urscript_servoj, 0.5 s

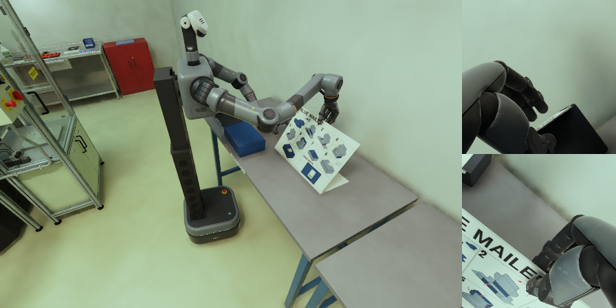R joints 55 48 -34 78 63 -95 15, 652 -287 1131, -42 -10 -90, 88 21 -43, 0, tips 17 38 123, 24 52 125, 6 52 125, -13 52 120. L joints 62 19 -114 61 -29 -76 142, 682 -7 960, 84 1 -55, -55 0 -84, 26, tips 17 -26 123, 25 -69 124, 6 -69 125, -15 -69 121. Torso joints 792. Base. Camera 21 -1126 1737, 13 76 -64, 98 -21 -5
servoj([0.9676, 0.8410, -0.5906, 1.3579, 1.1074, -1.6613, 0.2539]) # right
rq_move(255) # right
set_thumb([0.017, 0.038, 0.123]) # right
set_index([0.024, 0.052, 0.125]) # right
set_middle([0.006, 0.052, 0.125]) # right
set_ring([-0.013, 0.052, 0.120]) # right
servoj([1.0900, 0.3252, -1.9828, 1.0574, -0.5081, -1.3285, 2.4820]) # left
rq_move(185) # left
set_thumb([0.017, -0.026, 0.123]) # left
set_index([0.025, -0.069, 0.124]) # left
set_middle([0.006, -0.069, 0.125]) # left
set_ring([-0.015, -0.069, 0.121]) # left
set_torso([0.792])
set_base([0.000, 0.000, 0.0000])

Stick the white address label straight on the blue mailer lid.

servoj([0.9674, 0.8419, -0.5901, 1.3604, 1.1075, -1.6630, 0.2551]) # right
set_thumb([0.019, 0.054, 0.117]) # right
set_index([0.023, 0.040, 0.120]) # right
set_middle([0.006, 0.048, 0.122]) # right
set_ring([-0.013, 0.051, 0.119]) # right
servoj([1.0910, 0.3258, -1.9820, 1.0584, -0.5075, -1.3278, 2.4808]) # left
rq_move(211) # left
set_thumb([0.017, -0.029, 0.123]) # left
set_index([0.025, -0.062, 0.125]) # left
set_middle([0.006, -0.061, 0.125]) # left
set_ring([-0.014, -0.062, 0.121]) # left
set_base([0.000, 0.000, 0.0002])
